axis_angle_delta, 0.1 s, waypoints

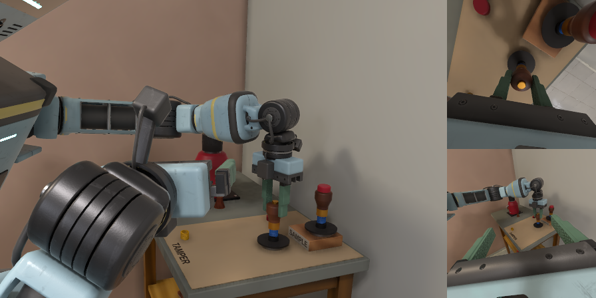R 479 -101 279, 14 99 -8, 99 -13 10, 110. L 636 281 89, 1 0 -100, 65 -76 1, 37. Base. Camera 546 -572 416, -3 97 -22, 100 4 2

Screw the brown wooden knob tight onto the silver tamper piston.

right position: 0.1 0.1 -0.1; rotation: -0.36 0.93 -0.05 0.1
left position: 0.0 0.2 -1.7; rotation: 0.01 0.02 -1.00 28.1; gripper: 2.5
base: 0.0 0.0 0.0
